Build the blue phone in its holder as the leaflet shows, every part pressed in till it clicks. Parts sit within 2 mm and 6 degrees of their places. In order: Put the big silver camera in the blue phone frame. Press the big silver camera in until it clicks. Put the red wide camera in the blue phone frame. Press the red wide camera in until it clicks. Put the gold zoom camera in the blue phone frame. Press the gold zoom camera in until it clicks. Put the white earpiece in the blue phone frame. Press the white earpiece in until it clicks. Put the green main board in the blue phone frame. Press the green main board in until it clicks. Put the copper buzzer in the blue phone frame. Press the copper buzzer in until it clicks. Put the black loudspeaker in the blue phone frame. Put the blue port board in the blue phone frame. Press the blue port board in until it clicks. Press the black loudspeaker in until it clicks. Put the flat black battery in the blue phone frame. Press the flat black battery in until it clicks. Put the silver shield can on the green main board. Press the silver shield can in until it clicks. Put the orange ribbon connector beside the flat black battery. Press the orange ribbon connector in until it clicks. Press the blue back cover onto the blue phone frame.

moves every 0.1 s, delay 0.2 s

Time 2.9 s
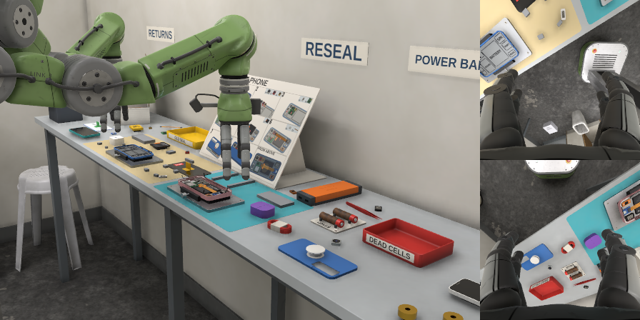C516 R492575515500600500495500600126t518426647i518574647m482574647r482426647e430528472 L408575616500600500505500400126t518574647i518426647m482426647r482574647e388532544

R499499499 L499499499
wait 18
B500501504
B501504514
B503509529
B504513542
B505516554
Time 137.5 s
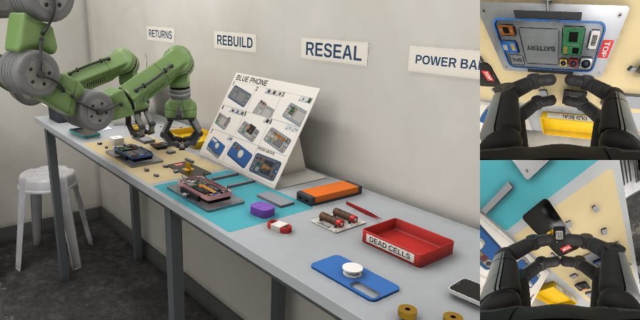C516 R446596636498599513402501481011t518486631i518513632m482507629r482493628e402556569 L412602689515599502442507581011t518514631i518487630m482487630r482513631e342553640

R459499538500477501500t500504498i498494497 L470499548499500506500
R461500536501478501500i498494497 L469500546499500506500
R468503529501484501500i498494497r500501500 L471500546500500506500
R477507522501490501500i498493497 L475499545500500506500
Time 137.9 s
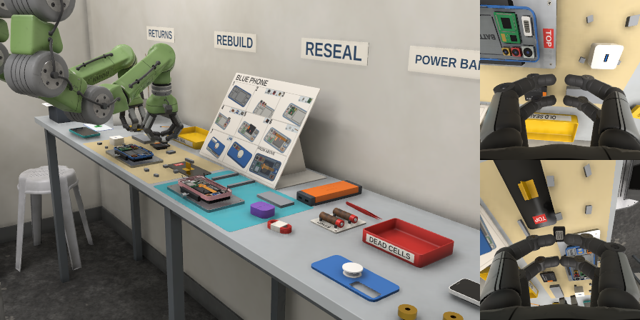C516 R431596650494599512412500453011t518486631i518513632m482507628r482492629e400554577 L401602707508600500442504581011t518514631i518487630m482487630r482513631e346551650

R484510516501494500500t500505497i498493496 L482499536500500505500
R486512513501496500500i498493497 L488499525501499504500
R488513511t500504498i498494497 L494499512
R489514510i498494497 L498498502
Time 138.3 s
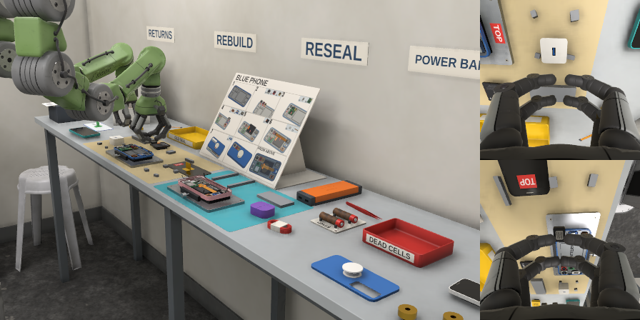C516 R423600659493599511418500443011t518487631i518513632m482507629r482492629e399555582 L392602724501600499441501581011t518514631i518487630m482487630r482513631e349548660

R489514509i498494497m500501500r500499500
R491512508i498494497
R495507504t500503498i498495497
R498502501t500504498i498494497
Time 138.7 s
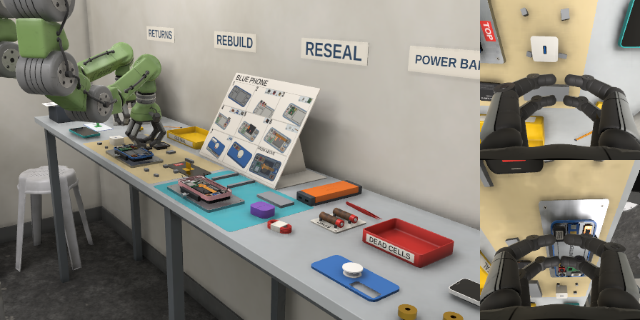C516 R419606664492599511418500443011t518487631i518513632m482508629r482492629e398556585 L392602725500600500441500581011t518514631i518487630m482487630r482513631e349548661

Rt500505497i498493496m500499499r500501499
Ri498492496m500498499r500502499
Ri498492495
Ri498492495
Ri498492496
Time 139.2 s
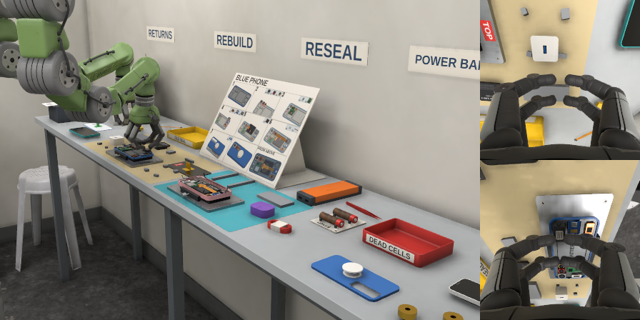C516 R418607664492599512418500443011t518487631i518513632m482507628r482492628e398556585 L392602725500600500441500581011t518514631i518487630m482487630r482513631e349548661

Ri498493496
Ri498493496
Ri498493496
Ri498493496
Ri498493496
Ri498493496
Ri498493496
R500502499500501500500i498493496
R501505499i498493496
R501506499i498493496
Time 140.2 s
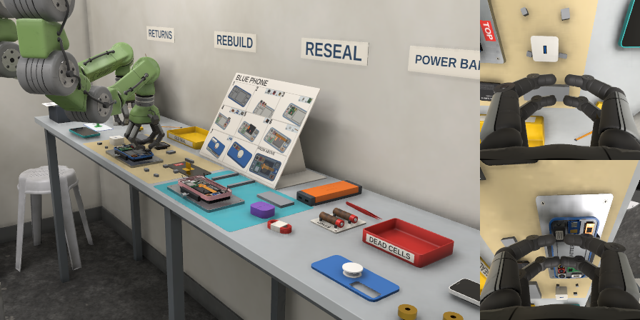C516 R418607664492599512418500443011t518487631i518513632m482507628r482492628e398556585 L392602725500600500441500581011t518514631i518487630m482487630r482513631e349548661

R501505498i498493496
R500503498i498493496
Rt500503498i499495497m500500501
Rt500501499i500498499m500500501r500501500
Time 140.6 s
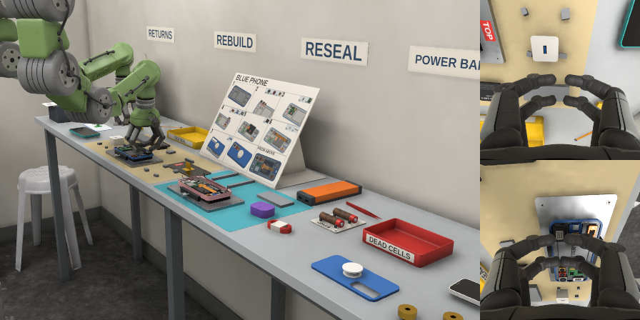C516 R419610664492599511417500444011t518487631i518514631m482507628r482492628e398557584 L392602725500600500441500581011t518514631i518487630m482487630r482513631e349548661

Rt500499500i500501500m500501500r500499500
Rt500498500i500502500m500501499r500498500
Rt500498500i500503500m500502499r500497500
Rt500496500i500505500m500508501r500493501
Ri500503500m500508502r500493502
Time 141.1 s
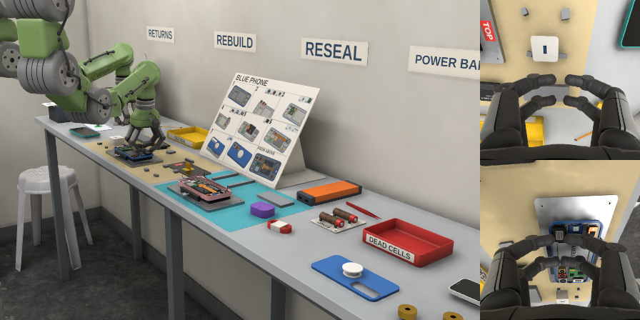C516 R419610664492599511417500444014t518485631i518515631m482508628r482491628e398557584 L392602725500600500441500581011t518514631i518487630m482487630r482513631e349548661

Rm500507502r500494502
Rt500500499i500500499
hold
R500498499500500501500
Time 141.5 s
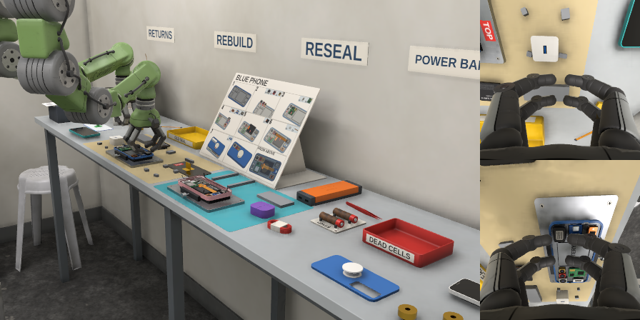C516 R419610664492599512417500444020t518482630i518518631m482516630r482484630e398557584 L392602725500600500441500581011t518514631i518487630m482487630r482513631e349548661

R500496499502500502500r500499500
R500493499505500503500
R500493497506500504500
R500495497505500504500t500503500i500497500m500498500r500503500
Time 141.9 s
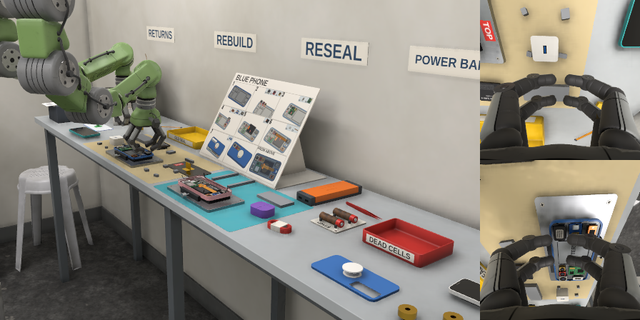C516 R418608664490598515417500444019t518482630i518518630m482517630r482483630e398558583 L392602725500600500441500581011t518514631i518487630m482487630r482513631e349548661

R500497498503500502500t500505500i500495500m500496500r500505500
Rm500496500
Rt500503500i500495500m500496500r500505500
Rt500503500i500495500m500496500r500505500
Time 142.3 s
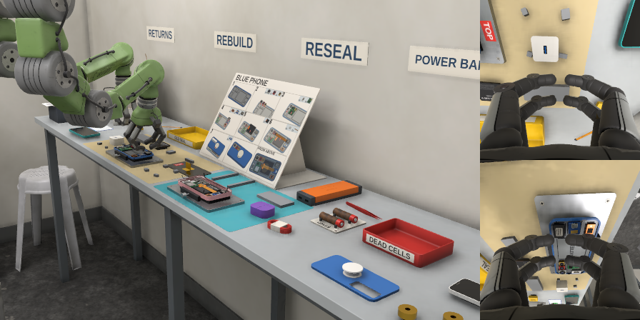C516 R419607664487597519417500444010t518487630i518513630m482513630r482487630e399558581 L392602725500600500441500581011t518514631i518487630m482487630r482513631e349548661

R499501499i500495500m500496500r500505500
Rt500503500i500495500m500496500r500505500
R500501498t500504500i500495500m500496500r500505500
R500502498i500496500m500495500
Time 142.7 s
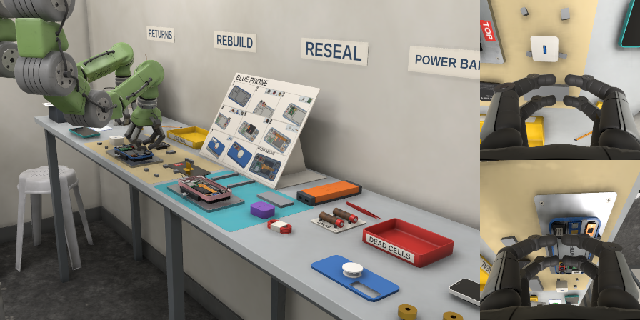C516 R418607664487597519417500444002t518490630i518508631m482509630r482492631e398559581 L392602725500600500441500581011t518514631i518487630m482487630r482513631e349548661

R500505499t500504500
R500507499t500500499m500499499
R500508499t500502499i500495498m500496498r500505498
R500511498t500502499i500494498m500495497r500506497
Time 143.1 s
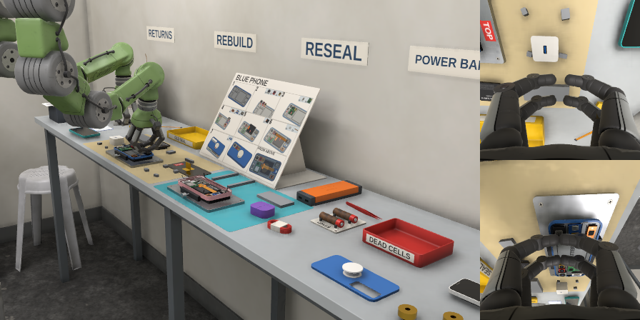C516 R418609664487597519417500444000t518493630i518506631m482507631r482494631e398559581 L392602725500600500441500581011t518514631i518487630m482487630r482513631e349548661

R500513498t500504498i500492496m500492495r500509494
R500515498500500501500t500505498i500491496m500491495r500509494
R500515497
R500513497t500504500i500492498
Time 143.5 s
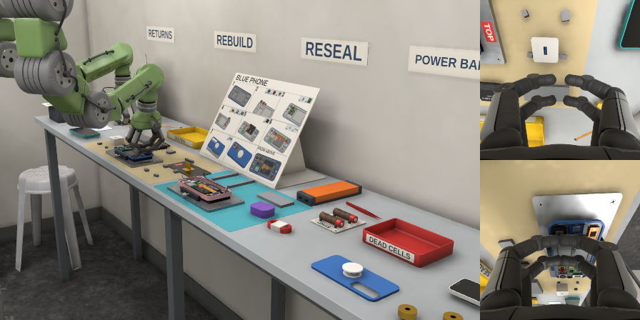C516 R418610665487597520417501444000t518494627i518505627m482507630r482495631e399559581 L392602724500600500441500581011t518514631i518487630m482487630r482513631e349548661

R500509497t500502501i500495500m500495497r500505496
R500503497t500498502i500501502m500500499r500499499
R500497497t500496503i500505503m500504500r500494500
R500491497t500496503i500506503
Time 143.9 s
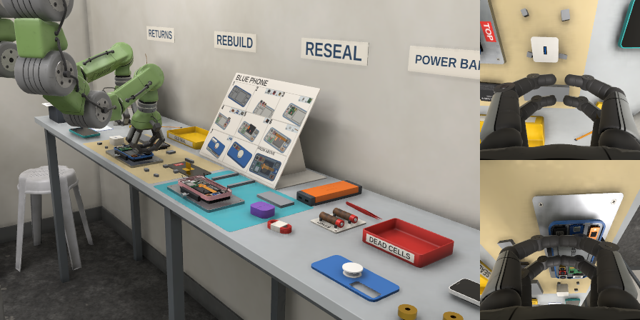C516 R418610665487597519417500444000t518493628i518505628m482507630r482494630e399559581 L392602725500600500441500581011t518514631i518487630m482487630r482513631e349548661

R500484497
R499479498
R499482498
R499487499
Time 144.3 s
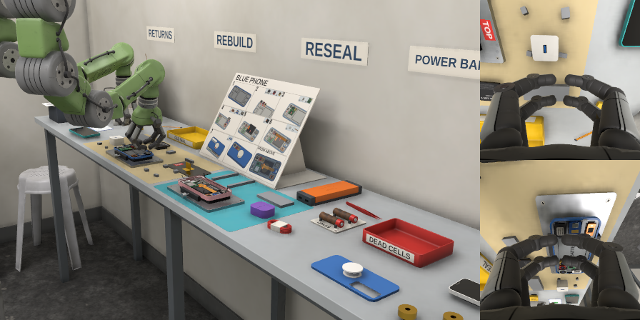C516 R419604664486597520417500444005t518490631i518510630m482510630r482489631e399558581 L392602725500600500441500581011t518514631i518487630m482487630r482513631e349548661

hold
R500498500
hold
hold
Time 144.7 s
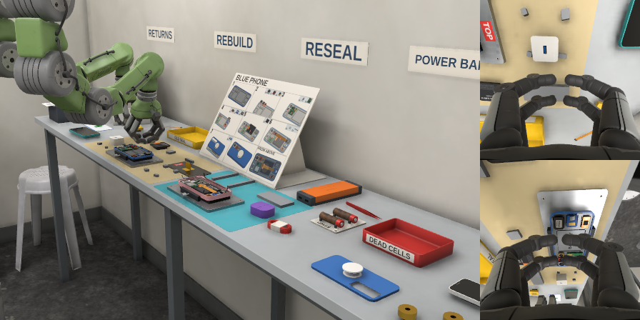C516 R418601664486597520417499444005t518490631i518511631m482511630r482489631e399557582 L392602725500600500441500581011t518514631i518487630m482487630r482513631e349548661

R500499498
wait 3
R506494490499500499500 L506499494500492500500t500505500i500494500m500494500r500506500
R513488479498500498500 L513499489500482500500t500511500i500489500m500488500r500512500
R518485470497500498500 L520499484500474500500t500515501i500484500m500484500r500516500e507500496
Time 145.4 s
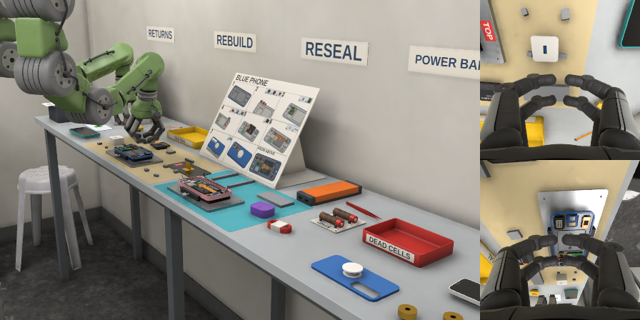C516 R419600663487597519417500444005t518490631i518511631m482511630r482489631e399557581 L393602724500600500437500578013t518515631i518486630m482486630r482514631e350548660

R522486464496500497500 L524499480500468500500t500516504i500482505m500483505r500517505
R526490459495500496500 L526499479500465500500t500514508i500484509m500485509r500515509
R529494455494500496500 L525500479500464499500t500509507
R530497454493500496500 L525499479500464499500i500496504
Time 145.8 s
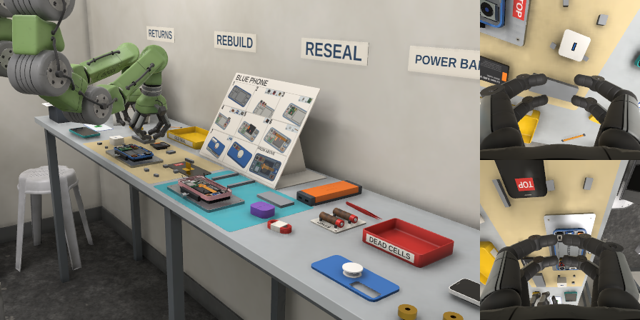C516 R427595651490598515417500444005t518489631i518511631m482511630r482489631e399555574 L401602718500600500413500549048t518532634i518468634m482468634r482532634e353546658

R530499453493500496500 L526499479500464500500
R529500455493500496500 L526499480500464500500
R527500457494500496500 L526499480500464499500
R522500466495499497500 L524499480500466499500
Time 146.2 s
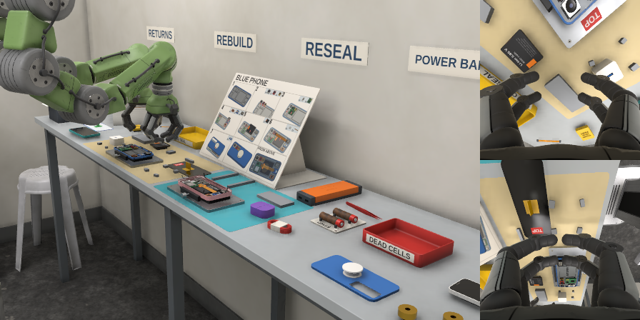C516 R442594629496600505417500444005t518489631i518511631m482511630r482489631e399553566 L414602708499600500400499491061t518538640i518461640m482461639r482539640e357543656

R515500476496499498500 L522501482500470499500
R507500487 L519506485500481499500
R502500495499500499500 L514511488500491500500
L507508493
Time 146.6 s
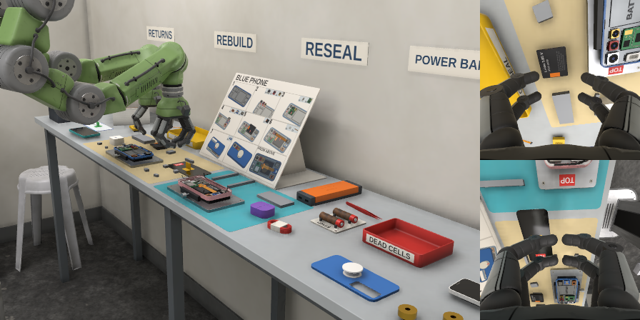C516 R449594618499600501417500444005t518489631i518511631m482511630r482489631e398552563 L423602701500600500412500453061t518539640i518461640m482461639r482539640e361540654

L502503497
hold
hold
hold
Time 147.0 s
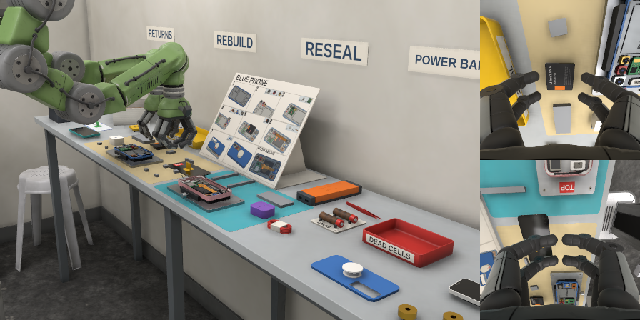C516 R449594618500600500417500444005t518489631i518511631m482511630r482489631e398552563 L426605699500600500414500449061t518539640i518461640m482461639r482539640e363541654

hold
L500508499500499499500
L500516498500498499500
L499517498
L500512499500499500500
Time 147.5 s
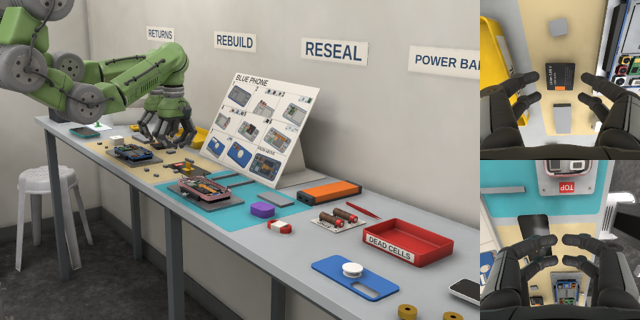C516 R449594618500600500417500444005t518489631i518511631m482511630r482489631e398552563 L426608699500600500414500448061t518539640i518461640m482461639r482539640e362542654

L499506499
Lt500498497i500503496m500503496r500497496
L499501499t500497498i500504499m500504499r500496499
L500502500t500491497i500512498m500512498r500488498
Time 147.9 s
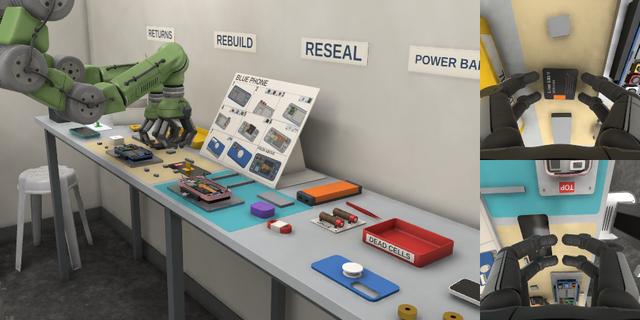C516 R449594618500600500417500444005t518489631i518511631m482511630r482489631e398552563 L426612698500600500415500447061t518538640i518462639m482462639r482538639e363543654

L500502500t500498497i500503495m500503495r500497495
L499503499t500499495i500501493m500501493r500499493
L499504499t500498499i500500501m500501500r500499500
L499503499t500498500i500503500m500503500r500497500
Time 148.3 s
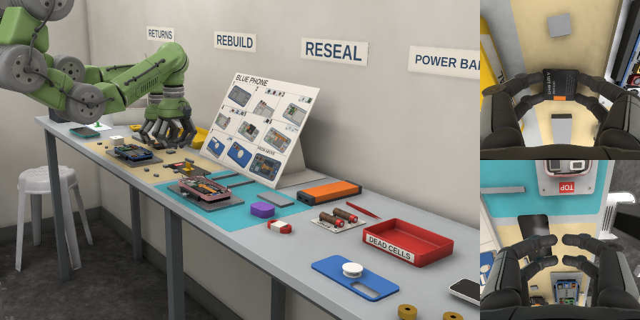C516 R449594618500600500417500444005t518489631i518511631m482511630r482489631e398552563 L426613698500600500415500447048t518533635i518469635m482469634r482531635e363544654

L499502499t500497500i500504499m500504499r500496499
Li500504497r500495498
Lr500496498
Lr500496499
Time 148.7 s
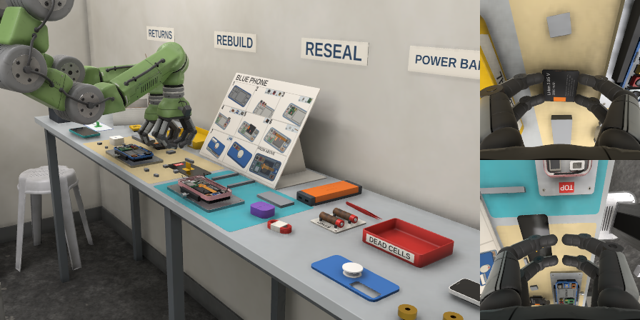C516 R449594617500600500417500444005t518489631i518511631m482511630r482489631e398552563 L426614698500600500415501447047t518532634i518469633m482469633r482531633e363544654

hold
Lm500503500
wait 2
L499499499
L499495499
L499489499
L499484499t500498499i500504499m500505499r500496499
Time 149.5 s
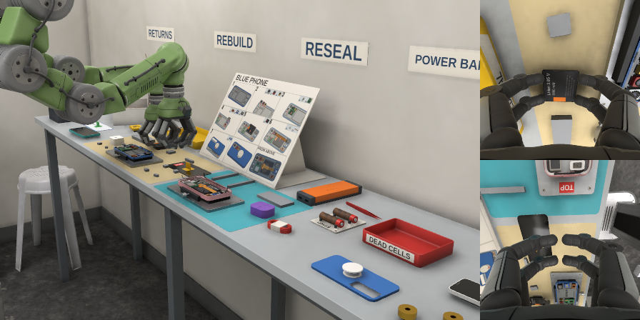C516 R449594618500600500417500444005t518489631i518511631m482511630r482489631e398552563 L426613698500600500415500447046t518531634i518470633m482469633r482531633e363544654

L499482499t500497499i500505499r500495499
L499484499t500496499i500506499m500507498r500494498
L499490500r500492498
Lt500495498i500508498m500508497r500491497
